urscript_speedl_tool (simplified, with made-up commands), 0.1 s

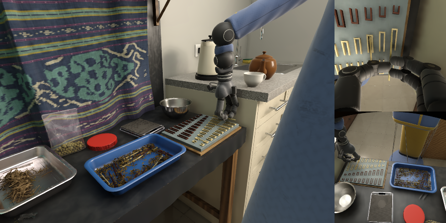R 257 336 815, 11 99 3, 71 -10 70, 0, tips 0 -11 159, 15 8 161, -15 8 160. Base. Camera 385, -1 34 94, 100 4 0

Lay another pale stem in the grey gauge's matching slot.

speedl(in_tool([0.020, 0.015, 0.062, 0.00, 0.00, 0.00]), a=5)
rq_move(255)
set_thumb([0.000, 0.000, 0.000])
set_index([0.000, 0.000, 0.000])
set_middle([0.000, 0.000, 0.000])
set_base([0.000, 0.000, 0.00])
